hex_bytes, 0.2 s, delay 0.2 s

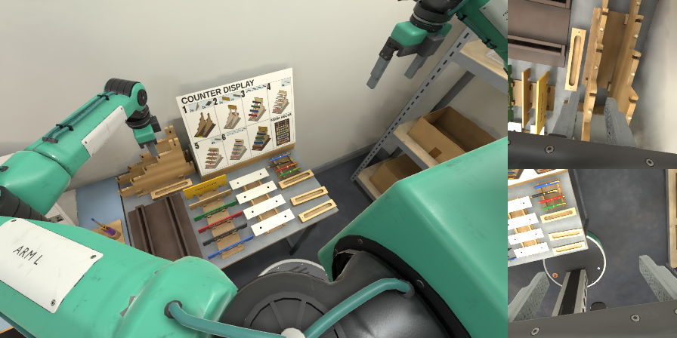R 352 325 493, 0 100 0, 92 0 39, 110. L -291 588 456, 0 100 0, -44 0 90, 31. Base. Camera 1580, 4 83 55, 100 -5 0

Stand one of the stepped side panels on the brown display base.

8008008008008008000007FB8068E3800800800B8F800800800
